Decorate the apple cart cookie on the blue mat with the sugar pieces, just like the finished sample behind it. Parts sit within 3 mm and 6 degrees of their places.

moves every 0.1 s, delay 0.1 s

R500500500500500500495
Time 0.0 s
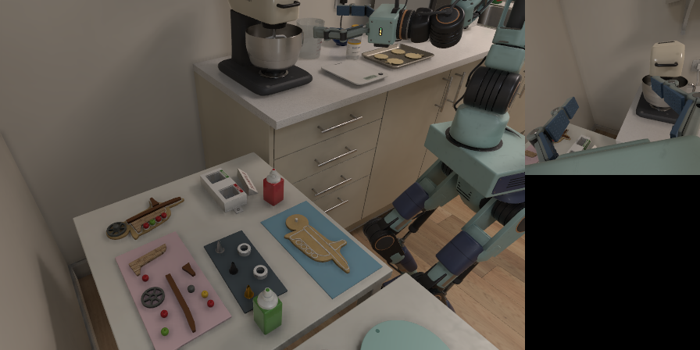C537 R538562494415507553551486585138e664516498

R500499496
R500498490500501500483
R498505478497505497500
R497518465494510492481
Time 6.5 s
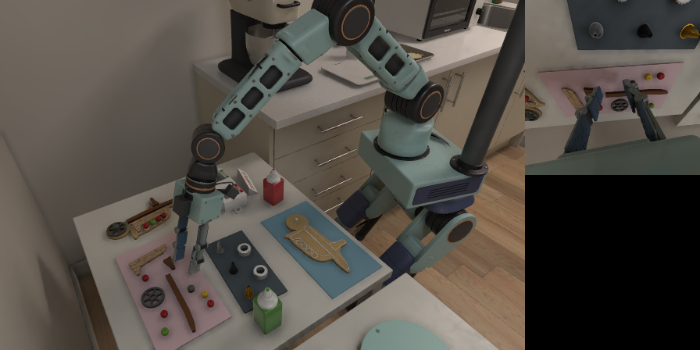C537 R453664390476594476571500430045e535544432

hold
R495494502498501501500
R488489505497502503500
R478491510494505506500
R471498513492507508500
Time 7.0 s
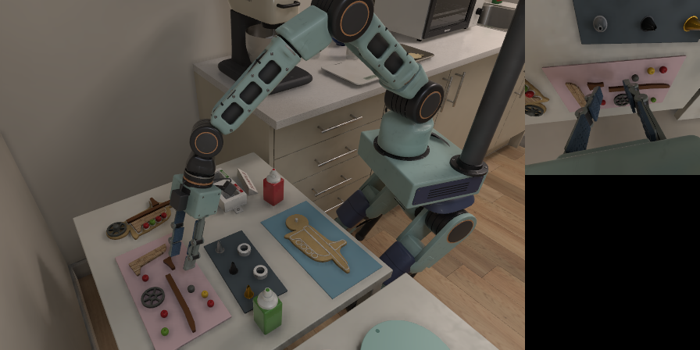C537 R450661391473592473570500428045e535543434

R477506512494505506500
R489510505
R496508501
hold
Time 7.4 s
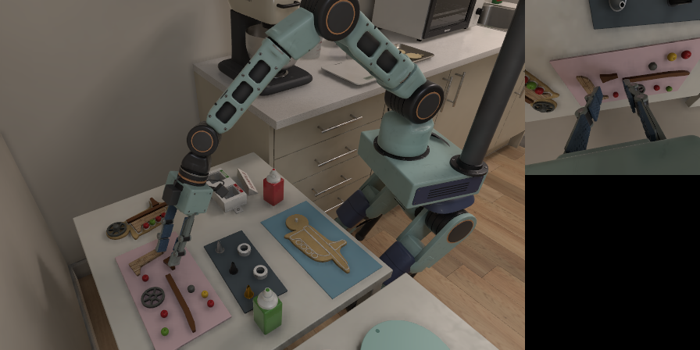C537 R442664395465588469566500424045e530545440

hold
hold
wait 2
R500505500
R500509500
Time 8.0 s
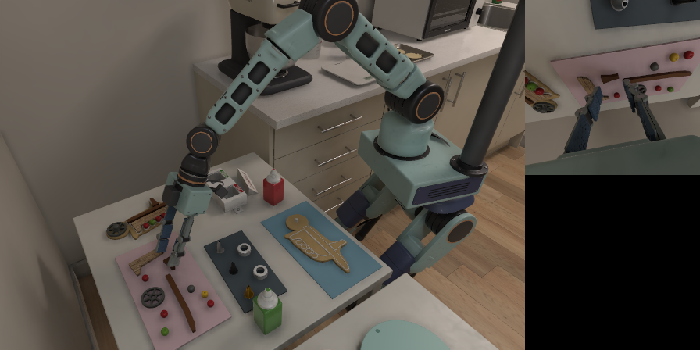C537 R442664395465588469565500424045e530545440

R500511500
R501510500
R500507500
R500504500
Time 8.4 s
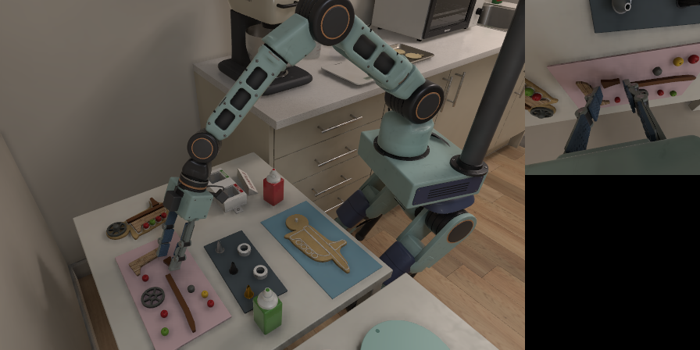C537 R442668395465588469565500424045e528547440

R500502500
hold
hold
R500500500499500500486
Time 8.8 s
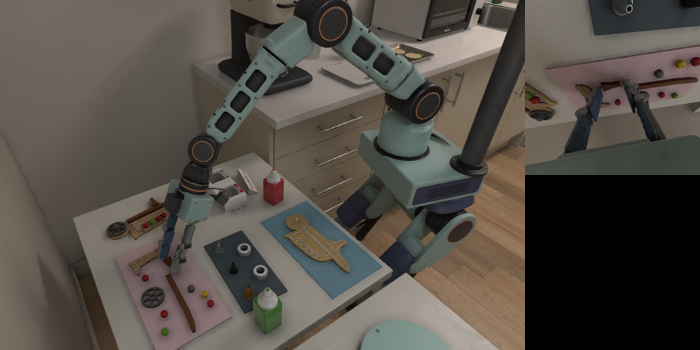C537 R442669395465588469565500424045e527548440

hold
hold
hold
R500500500
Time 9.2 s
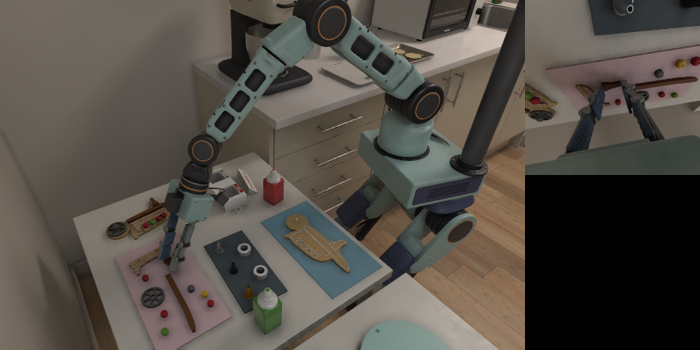C537 R442669395465588469565499424036e527548441

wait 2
R500490500
R503480501
R517470503500497500500
R532468506500492499500e525469515
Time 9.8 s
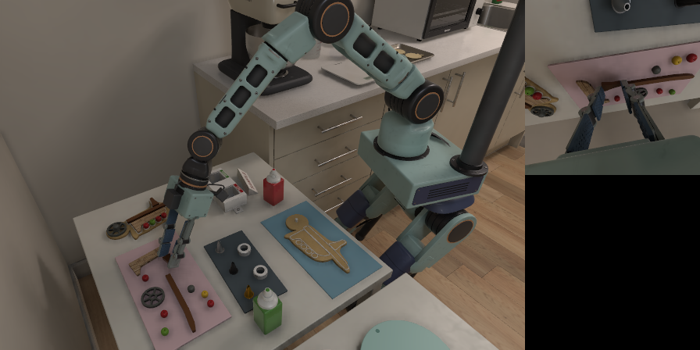C537 R442665396465588468565499424036e529545442

R546472509499484498500e523469528
R556482511498477497500
R560490512497473497500
R563494512497470497500
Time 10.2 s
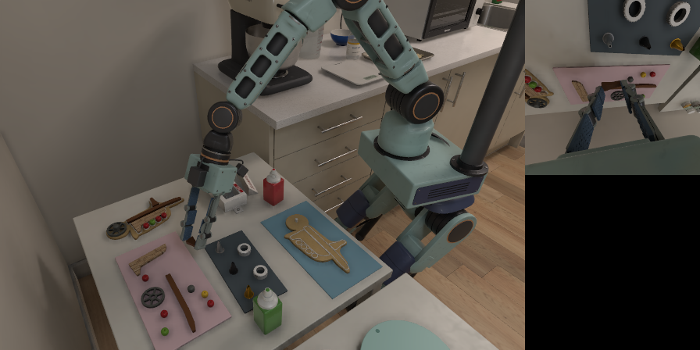C537 R460654399473588461580497440036e539533453

R562497511497469498500
R562499511496470498500
R563502511495469497500
R562503511495469497500
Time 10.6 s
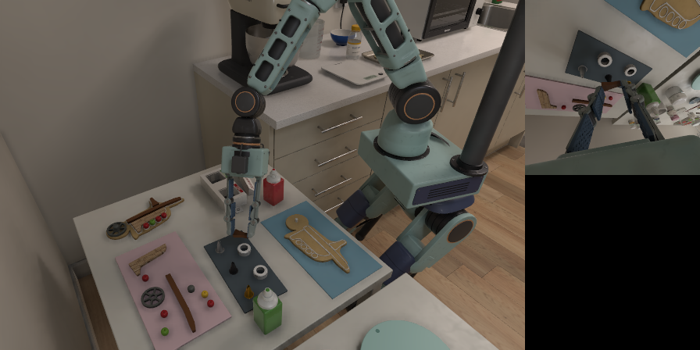C537 R487652403495586449598494480036e544527468

R561505510495470498500
R561506510495470499500e501500509
R563508510495470499500
R561510509495473499500
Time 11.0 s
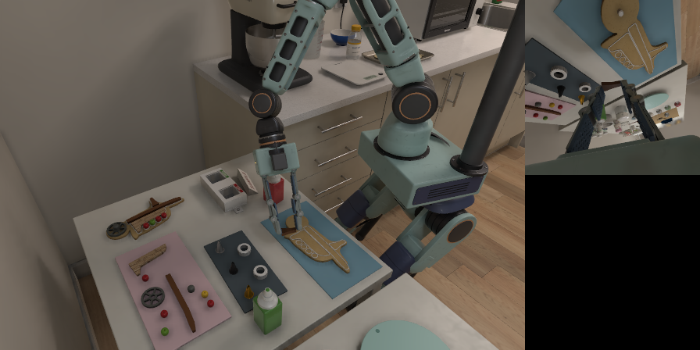C537 R514653407520582446597493525036e546527475

R556514508496480499500
R549516507498488500500
R532516505499494500500
R515514503
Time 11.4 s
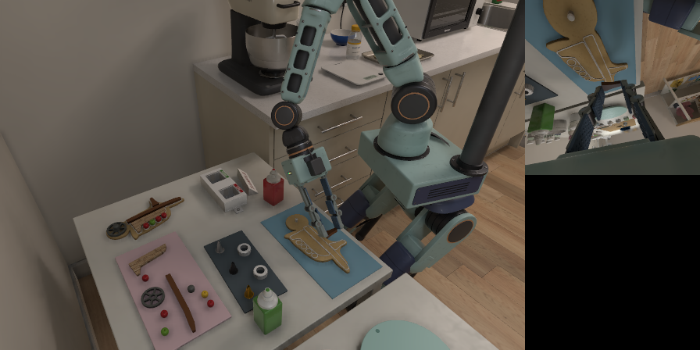C537 R539659409536579450585495553036e544528478

R504509501500499499500
R501503500
hold
hold
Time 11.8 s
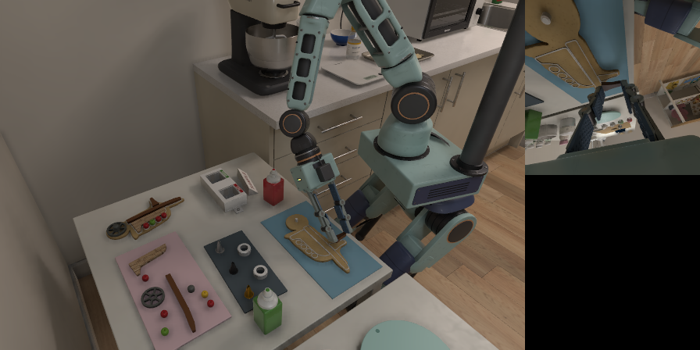C537 R543663410537578451583495555036e541531479

R500504499
R500508499
R500509499
R500508499
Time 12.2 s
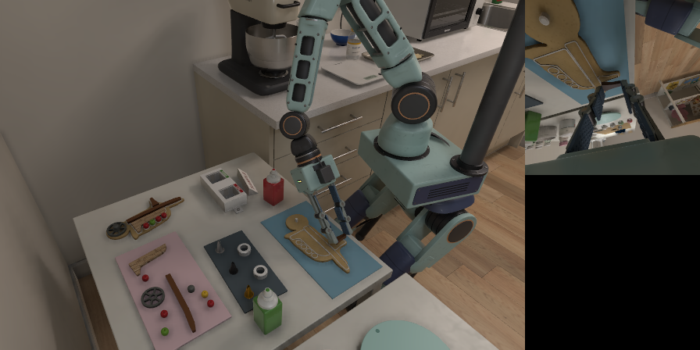C537 R543665410537579451583495555036e539532479

R500506500
R499504500
hold
hold
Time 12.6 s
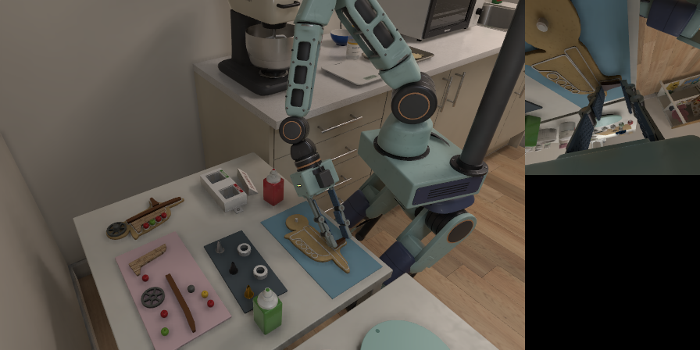C537 R543667410537579451583495555036e537534480

hold
R499500500
hold
R498500501
R498500501500500500510
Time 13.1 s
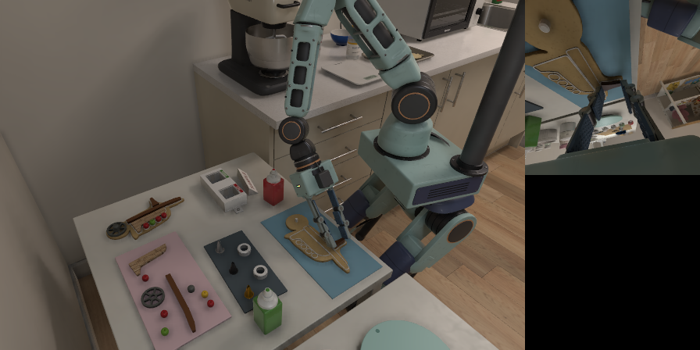C537 R542667410537579451584495555036e536534479

R498500500500500500505
hold
hold
R500499500
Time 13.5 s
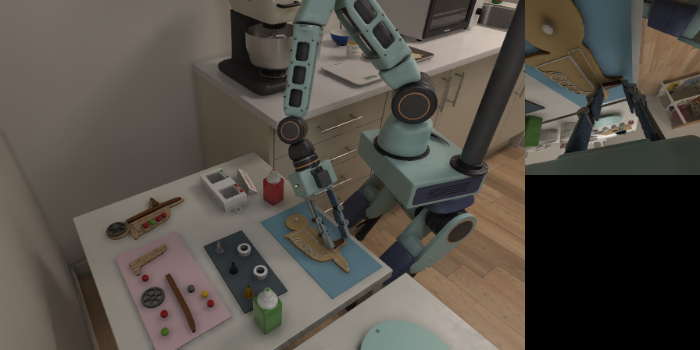C537 R542667410537579451584495555041e536534479

R500492500
R498484499501500500500
R487479492502500501500
R472478484504500503494
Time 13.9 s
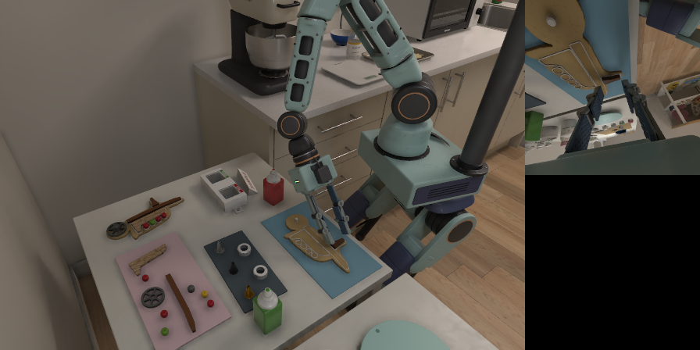C537 R541663409537579451584494555041e540531479

R459481476510500507500
R452484470515499511490
R449488466517499514500
R448491466518499515496
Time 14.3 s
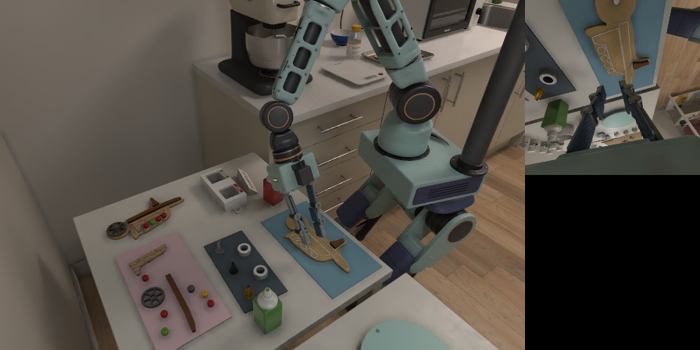C537 R522655399528590466583495555031e546526465

R446493465519500516500
R447496466520500516497
R448499466519500516500
R447502466519500516500
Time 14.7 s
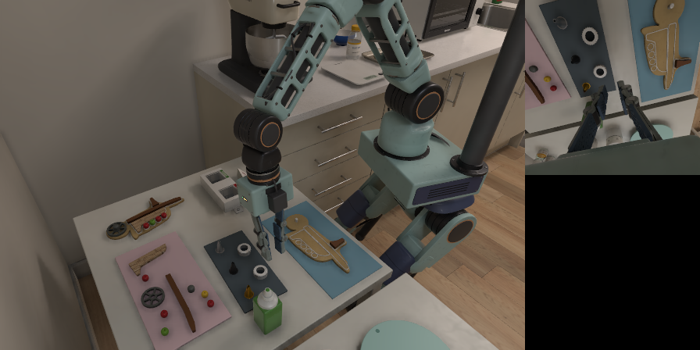C537 R499652385507600495584497555024e545531443

R447506467519500516500
R449510468518499515500
R455517472514499512500
R462523478509500509500
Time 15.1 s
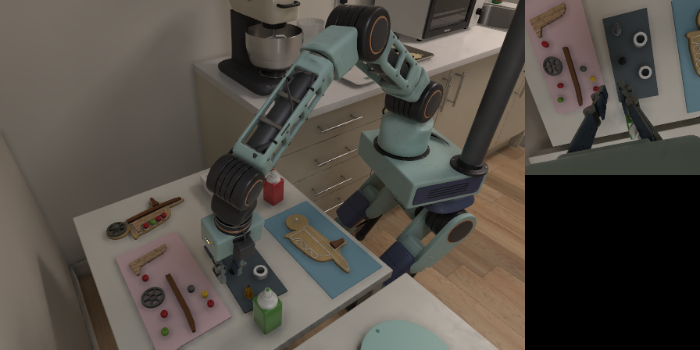C537 R477655371487597522584498555024e540549419

R476524488504500505500
R490520495
R497511500
R499505501
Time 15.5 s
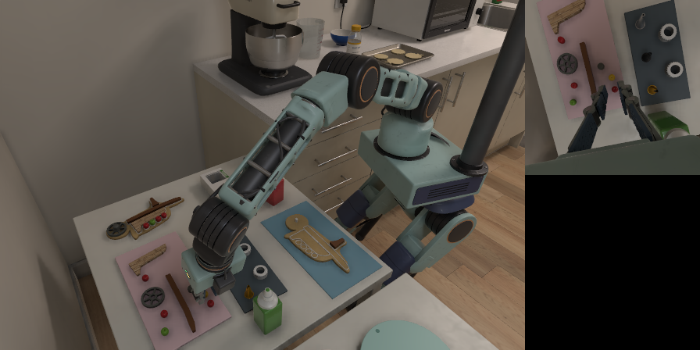C537 R468663366482594528584500554024e536566408

hold
R499501501500500500500
R500500500
hold
hold
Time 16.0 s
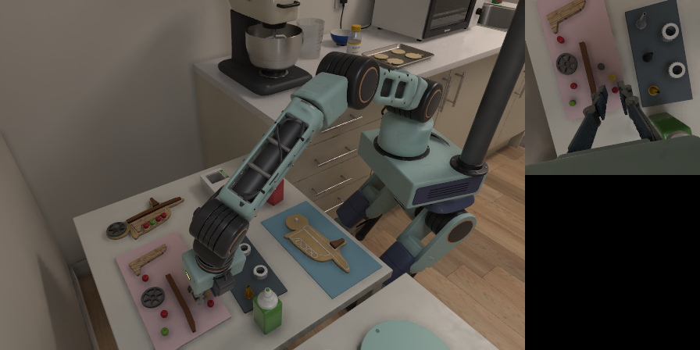C537 R468664366482594528584500554024e536566408

hold
R501505500501500500500
R501511501
R501513501
R501511501
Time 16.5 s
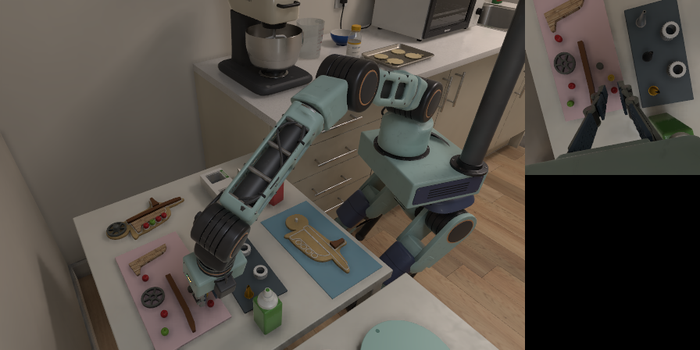C537 R468666366482594529584500554024e536568407

R501508500
R500505499
hold
R500501500
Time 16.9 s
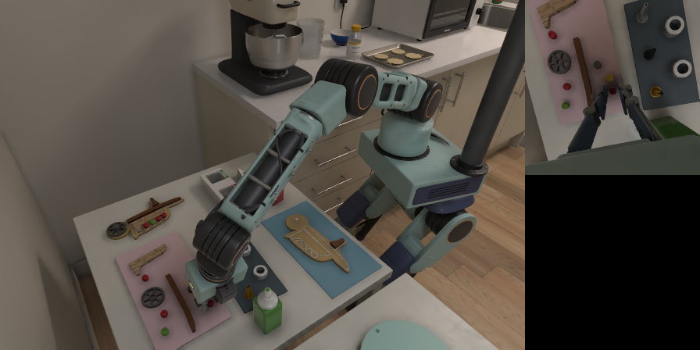C537 R468669366482594529584499554024e535569407

R500500500500500500486
hold
hold
hold
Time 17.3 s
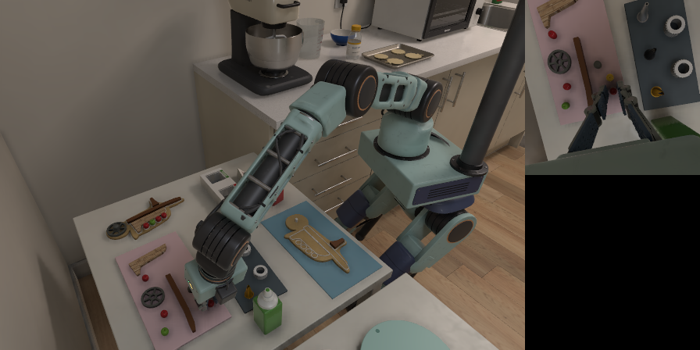C537 R468670366482594529584499554016e535569407

hold
hold
R500492500
R502482501
R510471505500496500500
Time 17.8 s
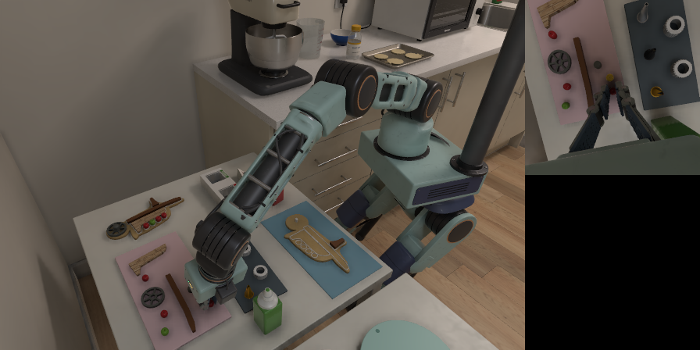C537 R468669366482594529584499554014e535569407

R520466511500492500500e519455514
R532469518500486500500e528444521
R542479524500480499500
R549488529501476499500
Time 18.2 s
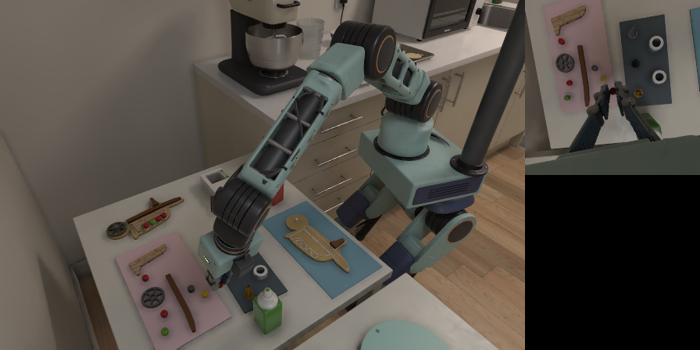C537 R476656370478594526577501564014e543551413

R553494531501475499500
R554500531501475499500
R554504531501475499500
R554508532501474499500
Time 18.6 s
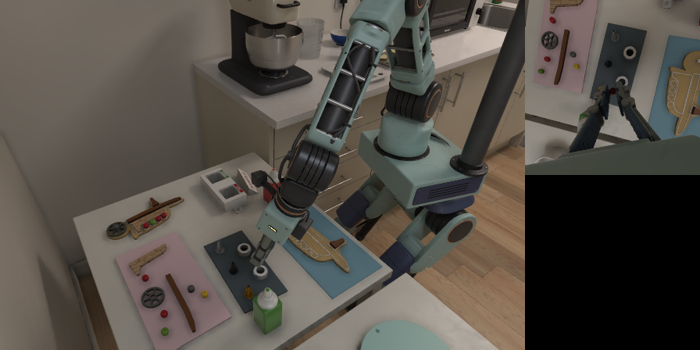C537 R498652382469594515548501588014e559530427

R553511532501475499500
R548516528501480499500
R540519523501487499500
R526520515501493499500
